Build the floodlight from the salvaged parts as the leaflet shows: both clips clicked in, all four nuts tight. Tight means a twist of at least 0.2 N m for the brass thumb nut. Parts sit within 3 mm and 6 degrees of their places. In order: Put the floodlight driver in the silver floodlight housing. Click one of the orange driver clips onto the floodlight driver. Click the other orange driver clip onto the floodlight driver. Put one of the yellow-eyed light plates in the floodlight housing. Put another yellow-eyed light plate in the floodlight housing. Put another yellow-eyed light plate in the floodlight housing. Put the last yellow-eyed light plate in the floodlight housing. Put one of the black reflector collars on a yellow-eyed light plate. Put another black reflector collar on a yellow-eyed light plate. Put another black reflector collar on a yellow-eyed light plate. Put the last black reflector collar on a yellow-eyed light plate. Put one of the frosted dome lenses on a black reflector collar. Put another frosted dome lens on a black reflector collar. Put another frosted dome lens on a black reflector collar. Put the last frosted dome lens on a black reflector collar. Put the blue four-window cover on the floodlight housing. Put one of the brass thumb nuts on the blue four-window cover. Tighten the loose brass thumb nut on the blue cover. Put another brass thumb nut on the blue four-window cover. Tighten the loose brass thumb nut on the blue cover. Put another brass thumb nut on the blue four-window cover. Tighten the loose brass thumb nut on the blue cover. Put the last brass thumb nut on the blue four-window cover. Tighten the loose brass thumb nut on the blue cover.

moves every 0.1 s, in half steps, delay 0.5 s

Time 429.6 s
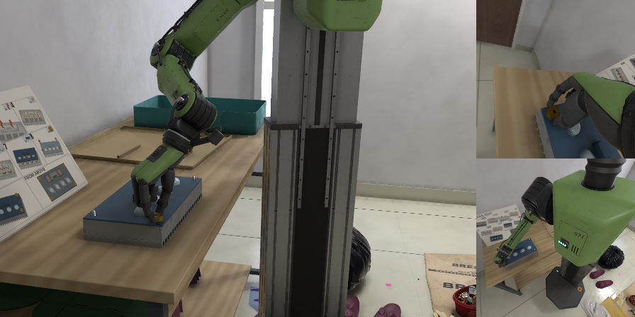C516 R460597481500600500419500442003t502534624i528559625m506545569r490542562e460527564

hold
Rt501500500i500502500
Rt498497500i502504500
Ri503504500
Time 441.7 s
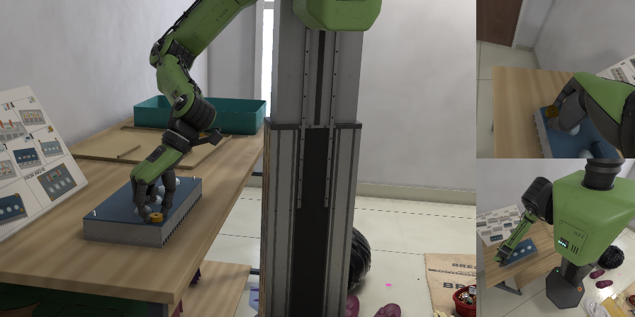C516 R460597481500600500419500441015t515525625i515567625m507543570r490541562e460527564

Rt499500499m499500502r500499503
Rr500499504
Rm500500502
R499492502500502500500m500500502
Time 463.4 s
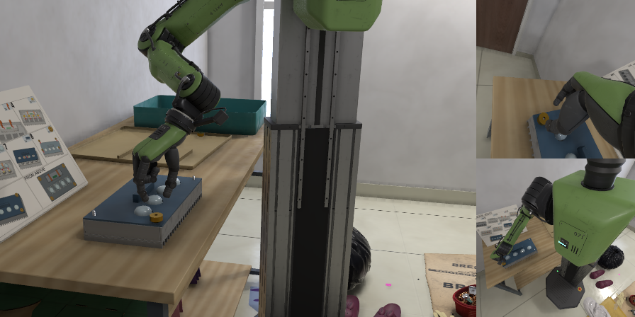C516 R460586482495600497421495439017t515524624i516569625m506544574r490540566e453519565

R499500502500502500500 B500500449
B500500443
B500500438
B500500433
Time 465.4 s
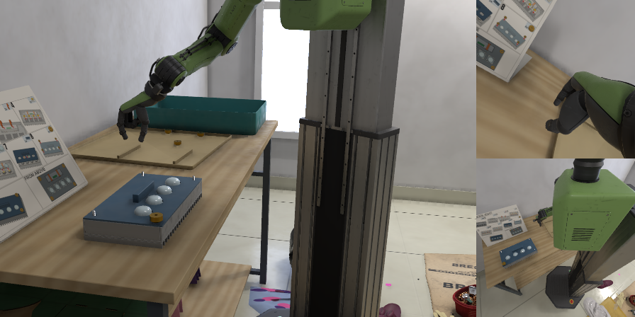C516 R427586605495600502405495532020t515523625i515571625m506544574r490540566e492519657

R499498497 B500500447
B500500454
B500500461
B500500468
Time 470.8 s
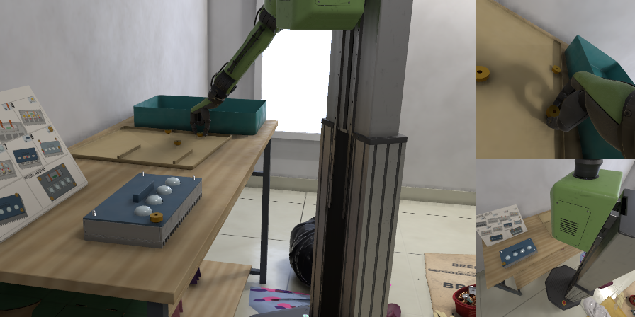C516 R466608706501600500416501554011t515529625i515567626m506544574r490540566e531502686

R500482500499500497500m500500497r500500497
R498466499500500496500m500500497
R494454494502500492500m500500497r500500497
R488450484503498490500
R479456456504490489500m500500497r500501497
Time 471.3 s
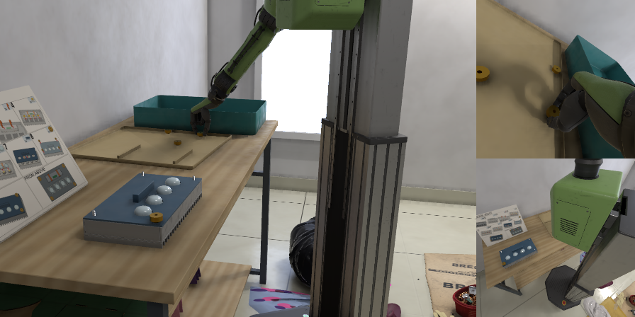C516 R466608706501600500416501554011t515529624i515566625m506544572r490540563e531501687

R471466429505482491500
R474480415504480497500m500500497r500501498
R482490412502480501500
R489496412498478503500
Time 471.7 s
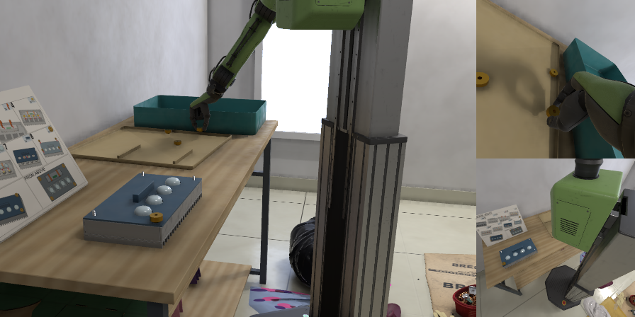C516 R465601705505600501416504554010t515530624i515566626m507544568r490540560e522488691

R494498412495478504500m500501498r500501499
R498498409495478504500
R501496411495480504500
R504492415496480503500
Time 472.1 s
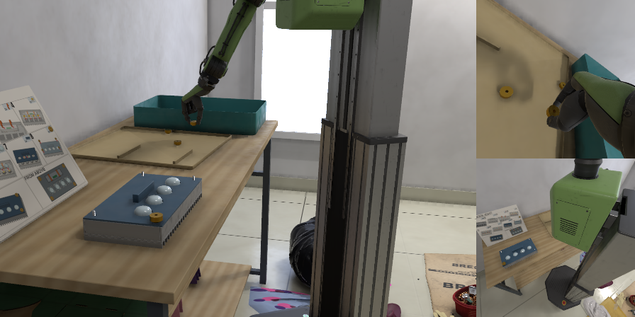C516 R460595690509600504410506544010t515530624i515566626m507544565r490541557e514483691

R506490419496482503500
R506488428496484503500
R506486439496486503500
R506486448496488503500
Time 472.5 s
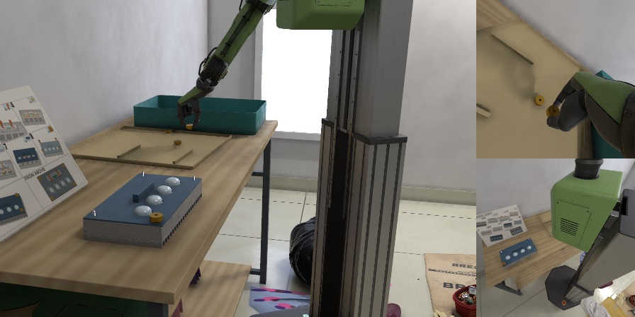C516 R459594671506600503404504528011t515530624i515566626m507545563r490542556e522491690

R505488457497490501500
R505490466497492501500
R503492474499494502500
R502496485
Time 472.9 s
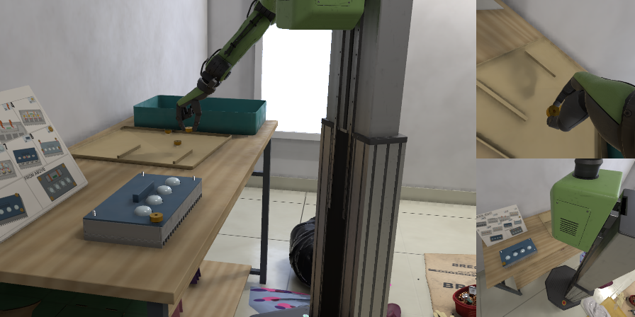C516 R460592655503600502401503516011t515530624i515566626m507545562r490542556e528497688

hold
hold
hold
hold
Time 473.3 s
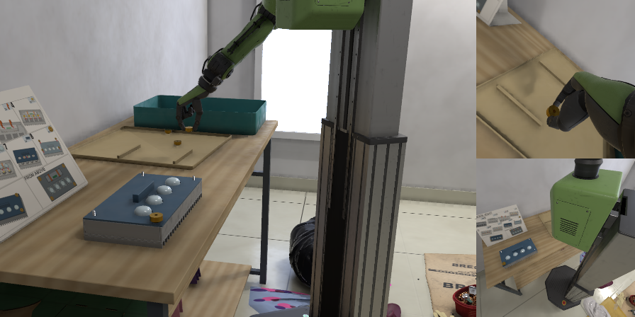C516 R462589646502600500400502509011t515530624i515566626m507545562r490542556e530500687

Rt500509498r500501500
R502500501
hold
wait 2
B500500502
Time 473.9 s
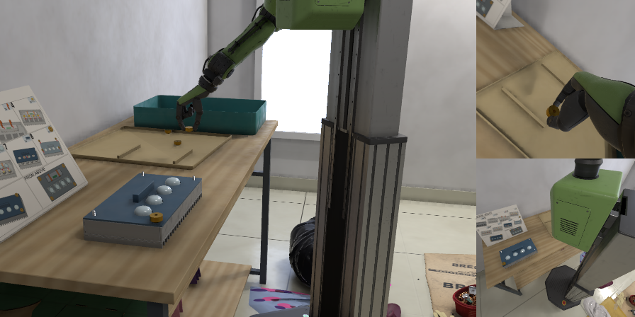C516 R462589645501600500400501508011t515530624i515566626m507545562r490542556e531501687

B500500510
B500500522
R499500497500498500500 B500500534
B500500544
B500500553
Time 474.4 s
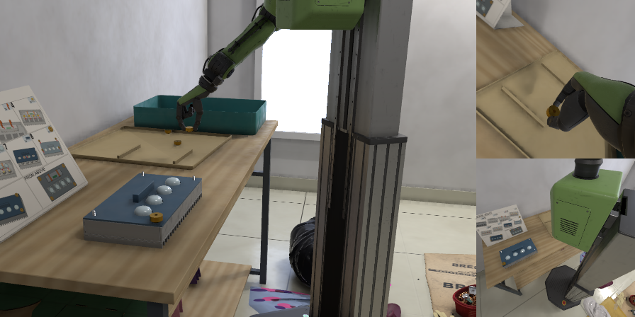C516 R462589645502600500400502508011t514530625i515566626m507545562r490543556e531501687

B500500561
B500500568
B500500574
B500500577
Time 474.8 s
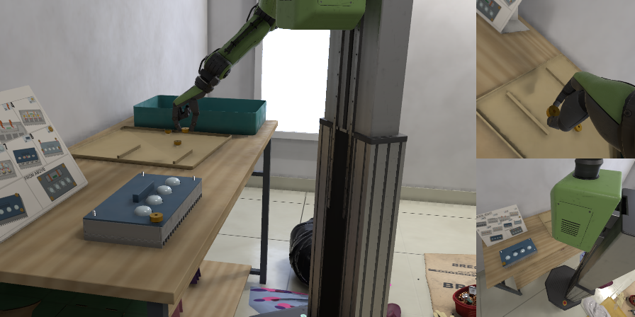C516 R457589638501600500400501500011t514530625i515566626m507545562r490543556e521501684

B500500579
B500500579
B500500578
B500500574
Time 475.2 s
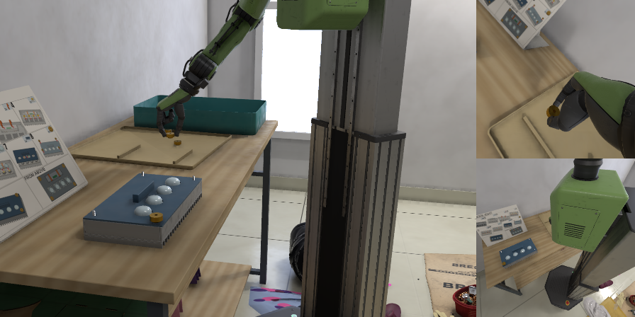C516 R447589617501600501402501481011t514530625i515566626m507545562r490543556e499501674

B500500569
B500500563
B500500555
B500500545
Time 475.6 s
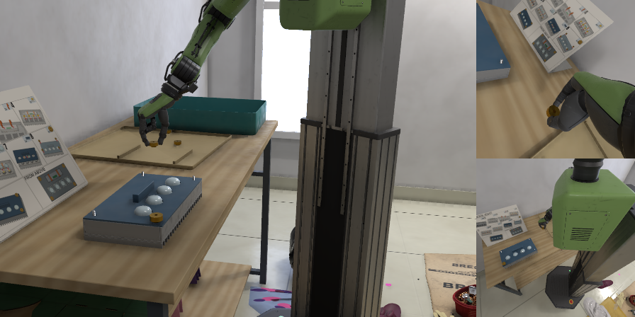C516 R439589590501600501409502458011t514530625i515566626m507545562r490543556e477501658

B500500535
B500500524
B500500513
R499500502
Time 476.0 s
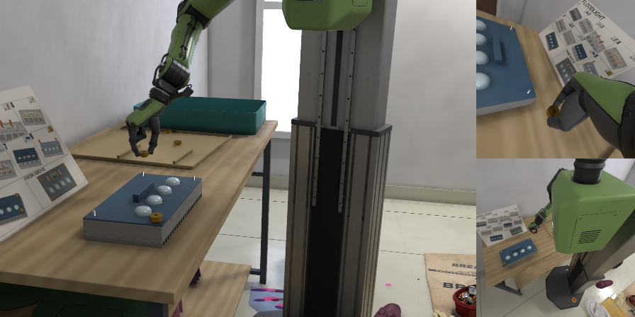C516 R439589566501600501419502441011t514530625i515566626m507545562r490543556e463500641

hold
hold
hold
hold
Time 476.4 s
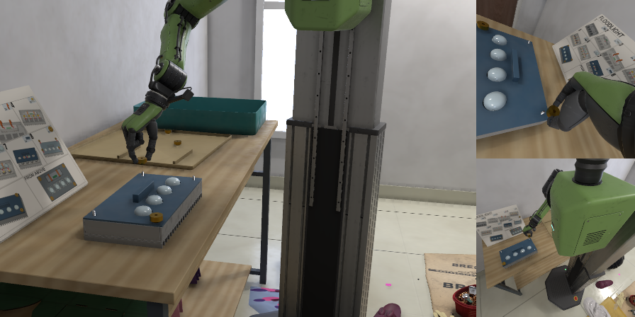C516 R440589554501600501425502434011t514530625i515566626m507545562r490543556e458500633

R503508495499500502500
R505518491496498503500
R505518491
R502514497499500502500
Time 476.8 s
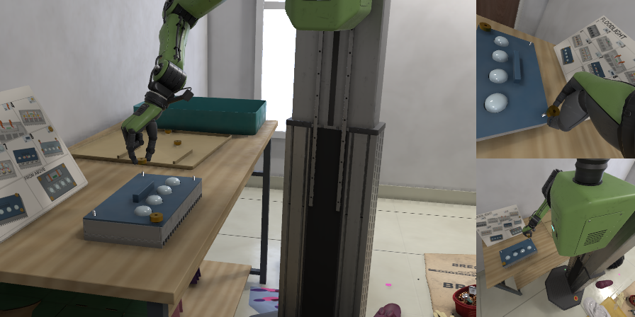C516 R440589554501600501425502433011t514530625i515566626m507545562r490543556e458500633

hold
R501502498
hold
hold
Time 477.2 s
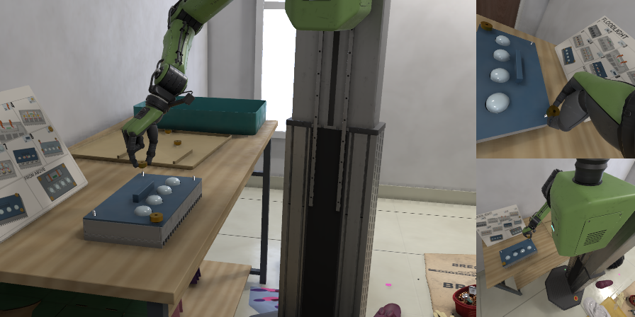C516 R440592553500600500426500433011t514530625i515566626m507545562r490543556e463506634

R501506498
R501512498
R500512500
R500508500
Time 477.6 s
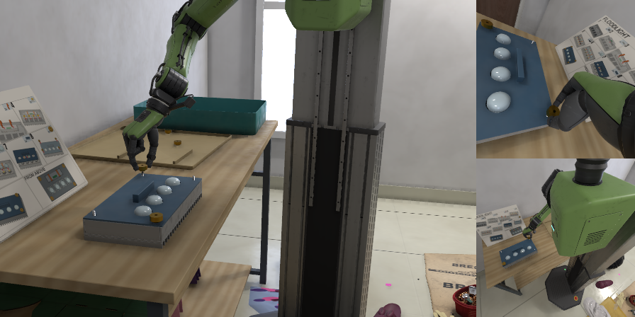C516 R441593553500600500426500433011t514530625i515566626m507545562r490543556e465508634

R501504498
R500504500500502500500
hold
R500502500500500500500
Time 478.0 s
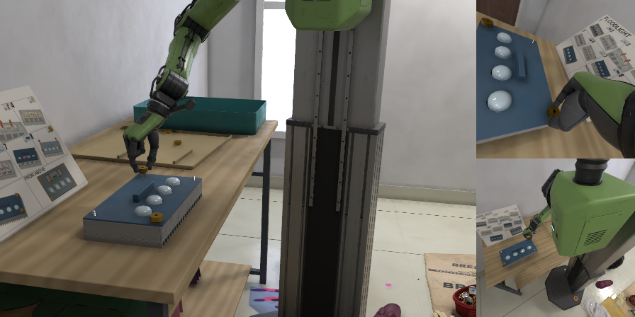C516 R441595553499600500426499433011t514530625i515566626m507545562r490543556e467511634

hold
hold
Rt501504499i501496499m500500501r500500501
Rt500496500i500504500m500500502r500499502
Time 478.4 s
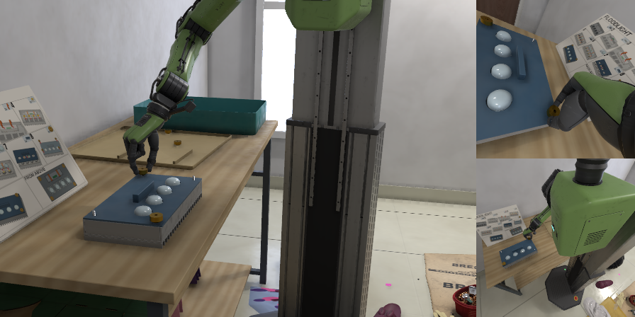C516 R441596553499600500425499434011t514530624i515566626m507545562r490543556e468512634

Rt498495500i502505500m500500503r500499503
Rt493498500i507503500
Rt487503500i512498500m500500502r500500502
Rt485507500i513493500m500499502
Rt490508500i509492500r500500501
Rt498509499i502492499m500500502r500500501
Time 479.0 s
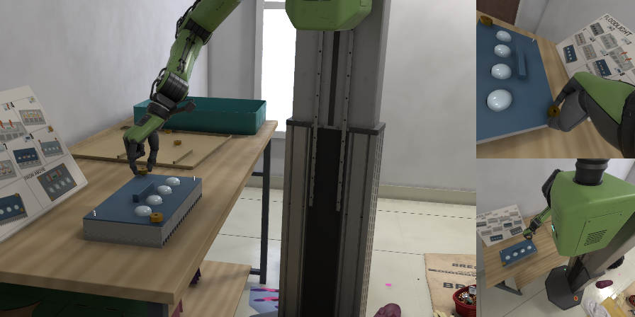C516 R441596553499600500425499433015t513527625i515569626m507545564r490542558e468512634

Rt506511499i496490498
Rt509511500i494490498r500500501
Rt509505501i495493499
Rt509505500i496494498
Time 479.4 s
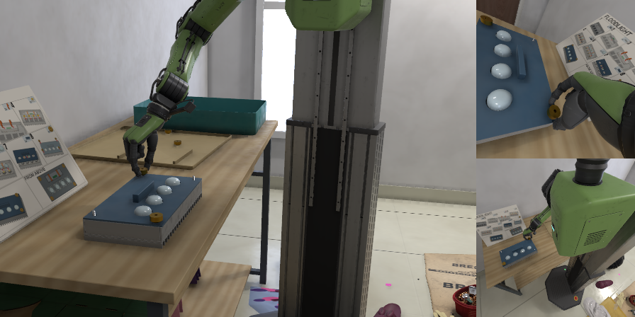C516 R441596553499600500425499433008t497531625i530564626m507544567r490542560e468512634

Rt510505499i496494497m500500501
Rt510506498i495494497r500500501
Rt511506498i494494497
Rt511506498i493493498
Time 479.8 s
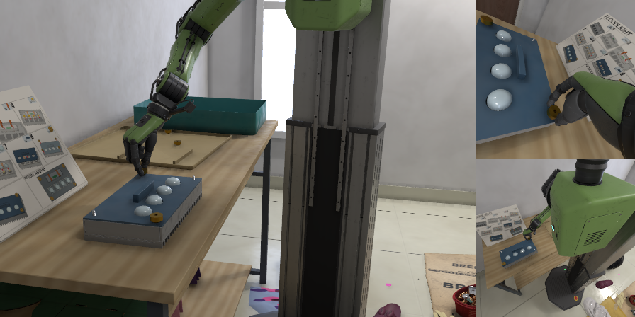C516 R441596553499600500425499433001t499536625i528560626m507545568r490542561e468512634

Rt511507498i494493498
Rt510509498i495492498
Rt509510497
Rt503499500i497501500
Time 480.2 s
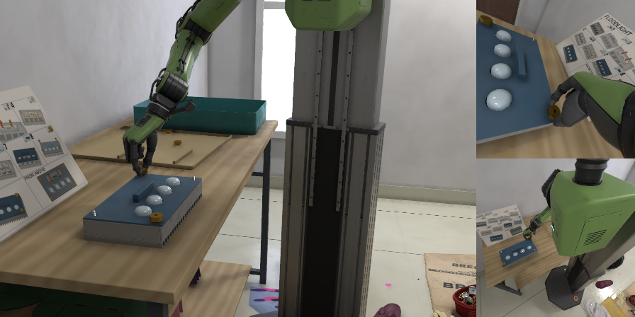C516 R440596553499600500425499433006t504533625i524563626m507545569r490542562e468512634

Rt502496500i499504500
Rt501496500i500505500
Rt496498500i504503500
Rt489501500i510499500
